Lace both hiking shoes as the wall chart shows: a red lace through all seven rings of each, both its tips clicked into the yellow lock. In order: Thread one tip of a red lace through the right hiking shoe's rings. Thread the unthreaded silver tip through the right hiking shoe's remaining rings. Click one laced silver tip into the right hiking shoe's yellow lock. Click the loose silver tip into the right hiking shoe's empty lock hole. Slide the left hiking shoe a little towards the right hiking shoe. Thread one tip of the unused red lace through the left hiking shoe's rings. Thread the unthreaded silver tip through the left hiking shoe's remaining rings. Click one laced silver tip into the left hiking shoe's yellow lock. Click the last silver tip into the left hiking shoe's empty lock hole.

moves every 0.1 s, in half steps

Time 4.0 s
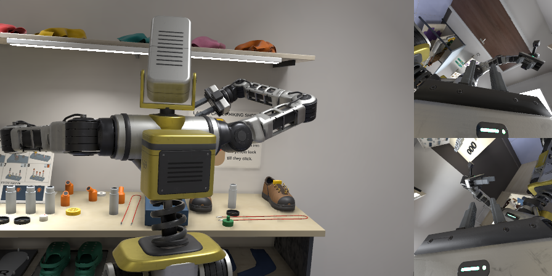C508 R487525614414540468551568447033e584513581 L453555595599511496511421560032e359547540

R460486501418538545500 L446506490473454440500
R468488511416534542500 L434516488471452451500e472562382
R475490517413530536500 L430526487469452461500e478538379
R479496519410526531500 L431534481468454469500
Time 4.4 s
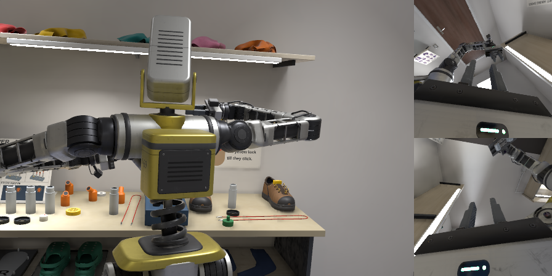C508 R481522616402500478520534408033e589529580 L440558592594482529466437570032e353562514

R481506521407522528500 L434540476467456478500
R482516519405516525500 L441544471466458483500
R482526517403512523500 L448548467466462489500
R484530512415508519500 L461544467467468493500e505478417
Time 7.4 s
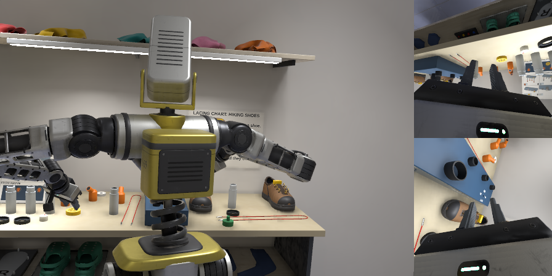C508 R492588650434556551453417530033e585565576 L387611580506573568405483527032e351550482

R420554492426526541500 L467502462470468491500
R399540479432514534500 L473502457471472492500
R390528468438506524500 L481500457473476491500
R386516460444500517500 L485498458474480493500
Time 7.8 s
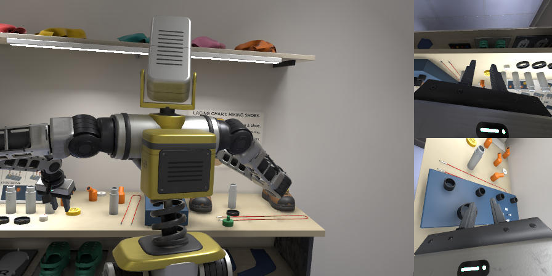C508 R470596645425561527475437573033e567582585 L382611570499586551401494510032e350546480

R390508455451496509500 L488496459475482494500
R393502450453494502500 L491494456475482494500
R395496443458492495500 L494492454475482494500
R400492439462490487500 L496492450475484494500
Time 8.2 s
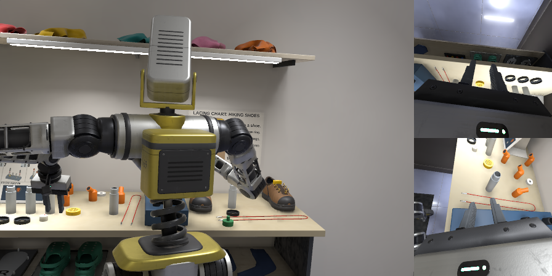C508 R446596633425566501471466589033e546586595 L380609560498594533400499497032e350543479

R406492434464492475500 L497486441471484495500
R414490428468494459500 L499480429465482495500
R432490437478498451500 L500476426463484496500
R459490461491504451500 L500476433466486496500
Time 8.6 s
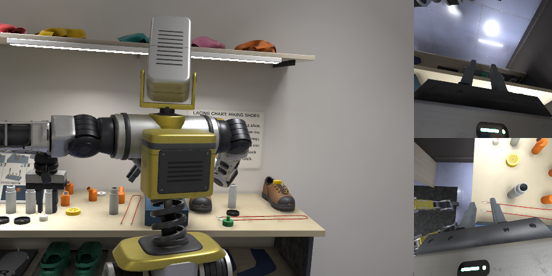C508 R429594619450585485463495593033e521580606 L380605545499600508401500484032e351538476

R483492482497508461500 L501482450476490499500
R496496495501504482500 L503492478489496499500
hold
R501500502500500500500 L498500501
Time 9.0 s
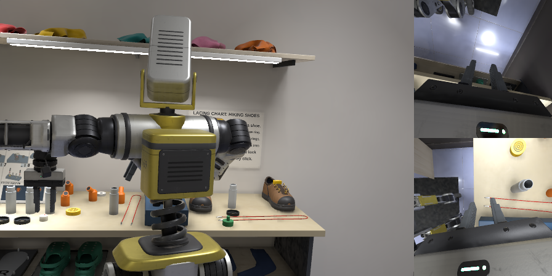C508 R428593618461591486465499594033e512574608 L380603540500600500402500481032e351537475

R500500500
hold
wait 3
L501500502500502500500
L502498503
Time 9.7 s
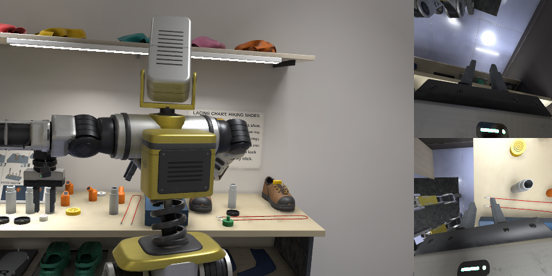C508 R428593618461591486465499594033e512574608 L380603540500600500402500482032e351537475

L504498505500504500500
L504500505
L505500506501504502500
Re500500500 L505500506501504502500e499520508
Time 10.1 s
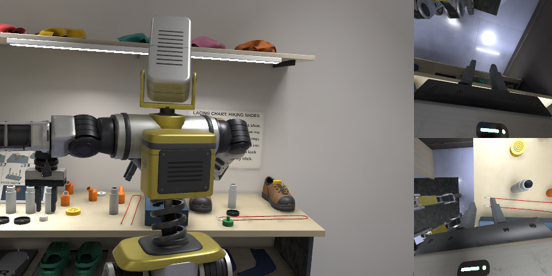C508 R428593618461591486465499594033e512574608 L381603542499600500401499484032e351539477

L505500506500504500500e501526507
Le502530503
L502500503
L501500502e502522496
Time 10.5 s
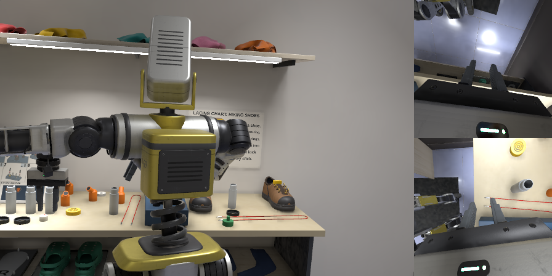C508 R428593618461591486465499594033e512574608 L382603542500600500401500486032e351544477

Le503524495
L498502497499498498500e504522489
L495500494500496500500e507518489
L494500492500496500500e507514487
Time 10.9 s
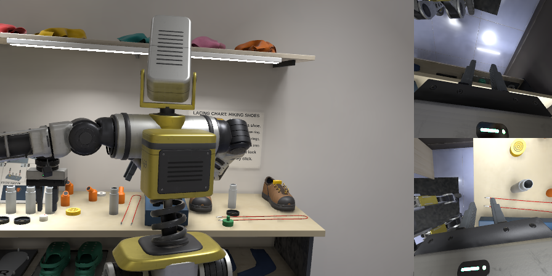C508 R428593618461591486465499594033e512574608 L381603542500600500401500485032e352549476

L495500494500496500500e506512488
L493500495500496500500e505510491
L496500495
L498500497
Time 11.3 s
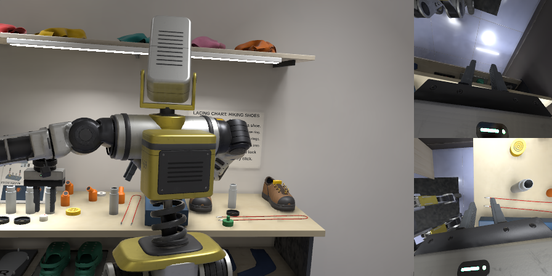C508 R428594618461591486465499594033e512574608 L380603541500600500402500482032e353551473

L499500498
hold
L500500500500498500500
hold
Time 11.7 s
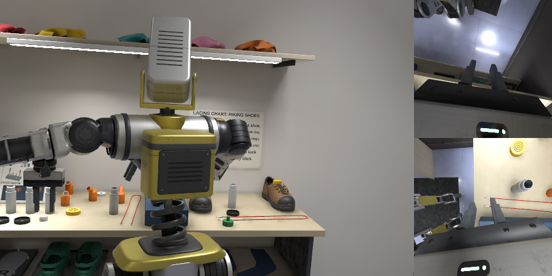C508 R428593618461591486465499594033e512574608 L380603540500600500402500481032e354551473

hold
B500500496
B500500489
B500500480
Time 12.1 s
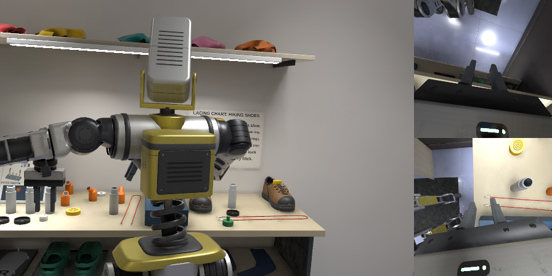C508 R429593618461591486466499594033e514574608 L380603541500600500402500482032e353551475

R501500502 B500500471
L501500502 B500500463
R503500500 B500500455
B500500448
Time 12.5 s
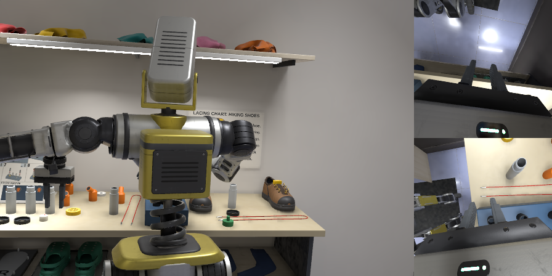C508 R442593623459591491477499597033e524574603 L384603553500600500400500493032e350551489

B500500442
B500500437
L501500502500502500500 B500500431
B500500427
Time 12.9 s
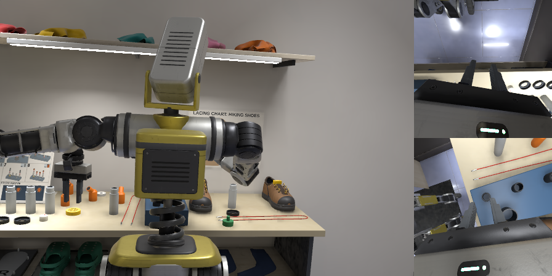C508 R464593628458591499496499600033e541574592 L394603570500600500401500513032e348550515

R501500502 B500500424
B500500422
B500500420
B500500420
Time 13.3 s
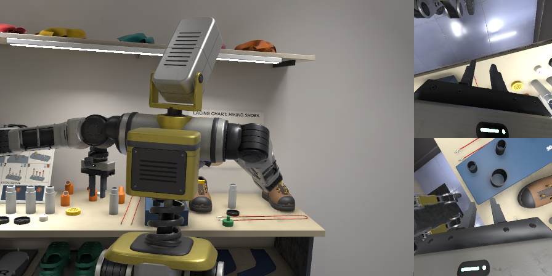C508 R493593628459591509520499598033e559574575 L411603588500600500407500537032e352550546

B500500420
B500500422
B500500425
B500500428
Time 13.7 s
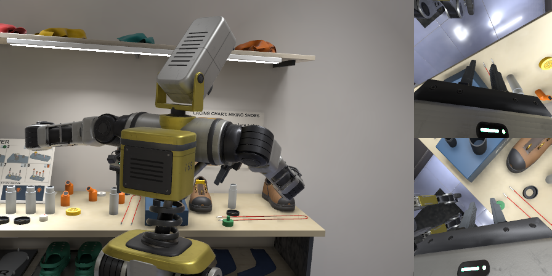C508 R517593622462591518541499591033e572574553 L429603600500600500417500556032e364550575

B500500432
B500500437
B500500443
B500500450
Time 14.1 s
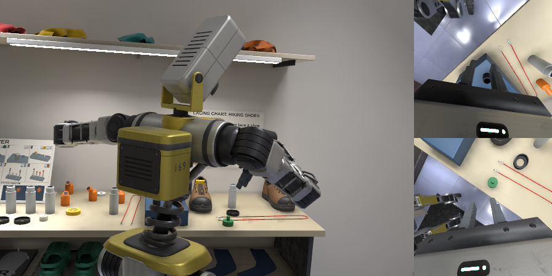C508 R541593610467591526560499580033e578574534 L450603609500600500432500573032e379550596

B500500457
R497500500 L498500501 B500500464
B500500472
B500500481
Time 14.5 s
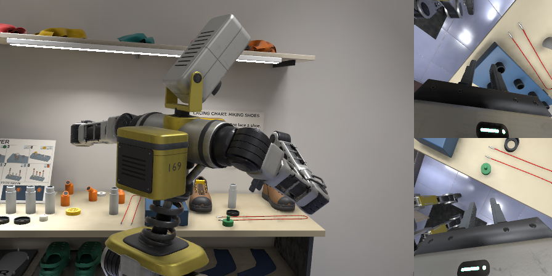C508 R552593602470591529569499572033e580574522 L461603612500600500441500581032e389551606

L499500498 B500500490
R498500501 L499500498500498500500 B503500494
B514500487
B529499472
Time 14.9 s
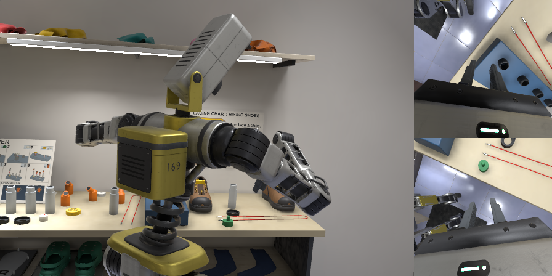C508 R555593601472591530571499570033e582574520 L465603613500600500443500582032e394551611

L505502503 B542498458
R507504502 B551498450
B554498447
L501500502 B552498449
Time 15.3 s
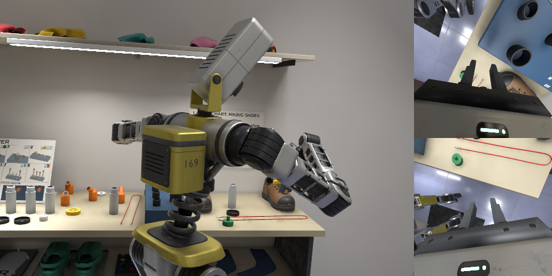C508 R583594604476591534581499559033e597574520 L496603629500600500455500589032e424551637

B544498456
B531498468
B515499484
R494496499 L493498498
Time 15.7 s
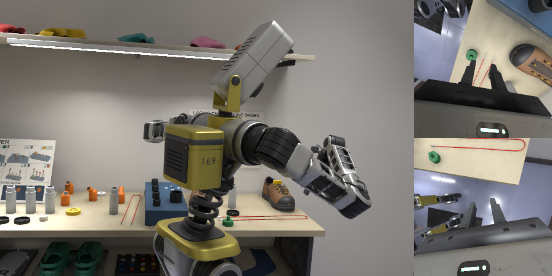C508 R603594603479591536586500551033e608574518 L519603637500600500464500593032e448550652

hold
hold
hold
hold
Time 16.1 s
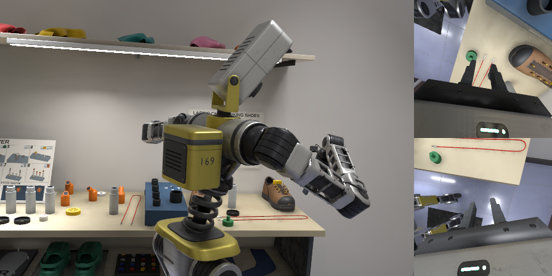C508 R602593603479591536586499551033e607574518 L517603637500600500464500593032e447551651

hold
B500500501
B501500505
B503500513
B506500522
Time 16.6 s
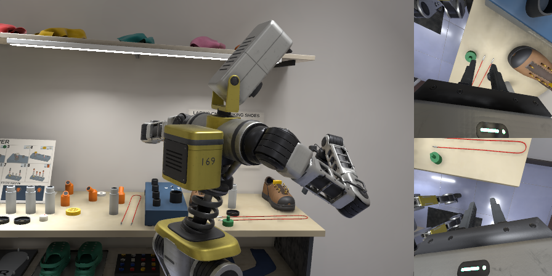C508 R601593605479591536585499552033e608574520 L516603637500600500463500593032e445551650

B508500531
R498500501 L498500501 B509500539
R498500501 B511501546
R498500501 B513501553
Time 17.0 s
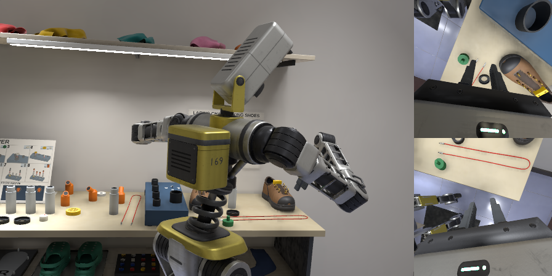C508 R597593616475591534580499560033e612574535 L509603640500600500454500589032e435552644

B515501559
B516501565
R498500501 L499500498 B516501570
B517501574
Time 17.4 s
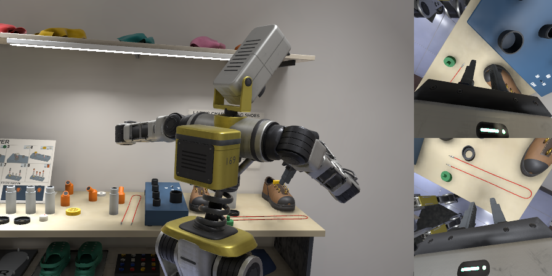C508 R583594639469591527565499576033e616574560 L492603643500600500436500577032e420552633

B518501576
B519501579
L498500501 B520501580
B520502580
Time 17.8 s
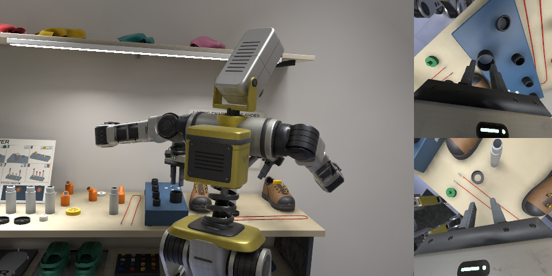C508 R565594657464591520547499588033e613574592 L475603642500600500421500561032e406552614

B519502579
B518501578
B518501575
B517501571
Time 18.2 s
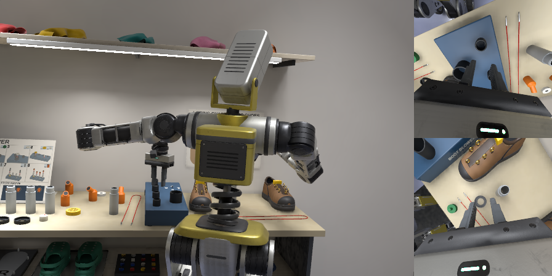C508 R537593675460591510522499598033e603574621 L455603636500600500407500538032e396552593

B516501566
B515501561
B513501556
B512501549
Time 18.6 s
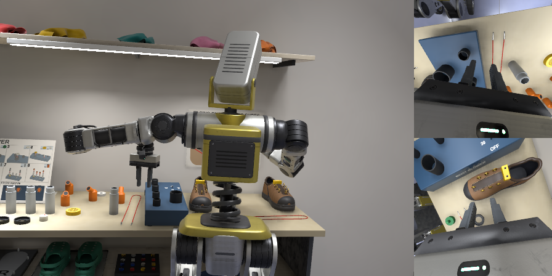C508 R515594682458591502503499600033e590574642 L442603628500600500402500519032e392552575

R502500499 L500500500 B510500541
R503500500 B508500533
B506500525
B504500516
